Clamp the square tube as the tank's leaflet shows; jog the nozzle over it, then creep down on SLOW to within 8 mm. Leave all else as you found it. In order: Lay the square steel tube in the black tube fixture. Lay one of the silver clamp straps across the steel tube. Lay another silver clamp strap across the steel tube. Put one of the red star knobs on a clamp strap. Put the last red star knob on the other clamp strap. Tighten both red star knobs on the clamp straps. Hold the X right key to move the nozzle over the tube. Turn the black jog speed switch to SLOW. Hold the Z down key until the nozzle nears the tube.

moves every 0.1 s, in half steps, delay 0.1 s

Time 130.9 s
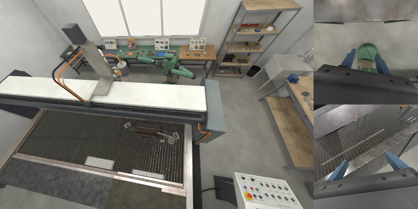C560 R440894679455554429416500554110e369893795 L543926649499600500408499540057e662907633

B486568495
B486567496
B486566496
B486566496
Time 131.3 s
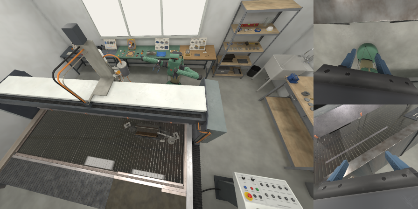C560 R468895674454554430416500555110e399893791 L570926643500600500409500542057e690907625

B487562497
B487562496
B488559496
B488557497
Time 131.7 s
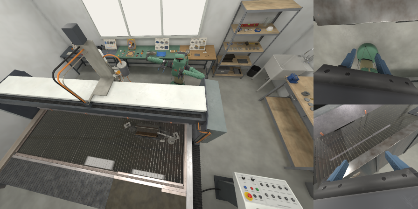C560 R494895670453554430417500556110e426893787 L596926637499600500410499543057e715907618

B488555497
B489553497
B490550497
B490546497
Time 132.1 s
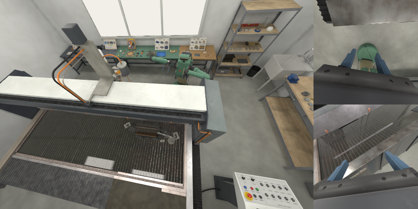C560 R516894665452554430417500556110e450893784 L618926632499600500410499543057e737907612

B490544497
B491541497
B492538498
B493536498
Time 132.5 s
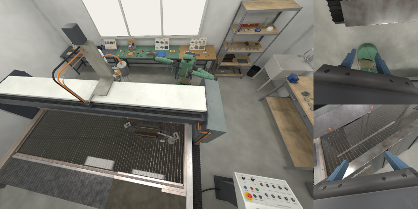C560 R533895662452554431418500557110e468893781 L635926628499600500410499544057e754907607

B493533498
B494529498
B495526498
B495522499
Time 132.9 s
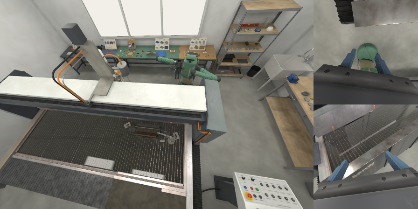C560 R546894659451554431418500558110e481893779 L647926625499600500411499545057e766907603

B496519499
B497516499
B497512499
B498509499
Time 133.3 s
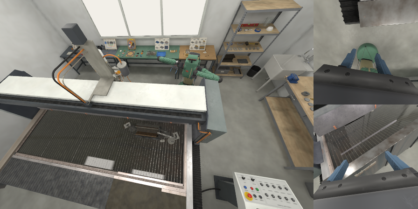C560 R553895658451554431418500558110e488893778 L654926623499600500411499545057e772907601

B499505500
hold
B500502500
B501506500
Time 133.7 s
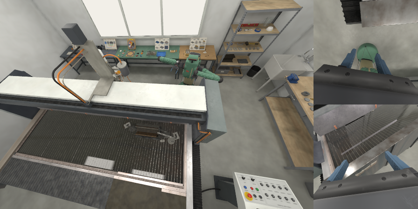C560 R554895658451554431418500558110e490893777 L655926623499600500411499545057e774907600

B501509501
B501513502
B502517503
B503521503
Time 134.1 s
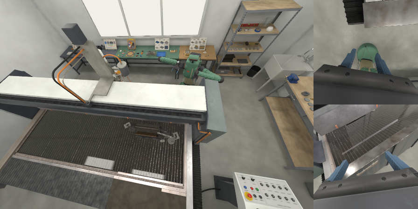C560 R559895654452554431418500557110e495892773 L661926620499600500410500544057e780907598

B503524503
B503527504
B503531505
B504535505
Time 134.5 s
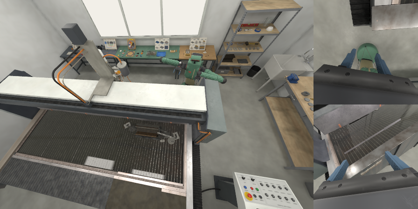C560 R570895646453554430417500556110e505893764 L673926613500600500410500543057e792907593

B504538506
B504542507
B505545507
B505548507
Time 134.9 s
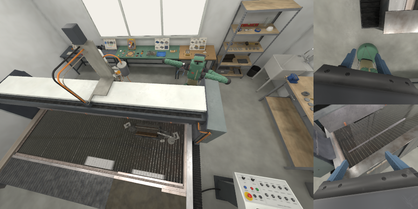C560 R588895634454554429416500555110e520893751 L691926603500600500409500542057e811907585

B505549507
B506552508
B506556509
B506557509
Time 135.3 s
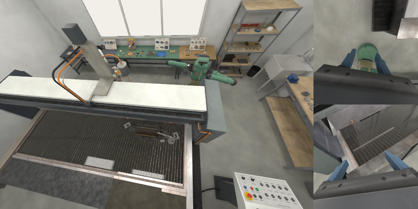C560 R611895620456554428415500553110e540893735 L714926591500600500408500539057e835907576

B506559509
B507563509
B507564509
B507565510
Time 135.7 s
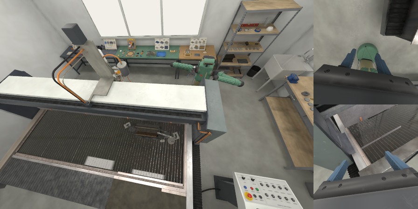C560 R639895604458554427414500550110e564893717 L743926578499600500407500537057e863907566

B507566510
B507570511
B507570511
B507570510
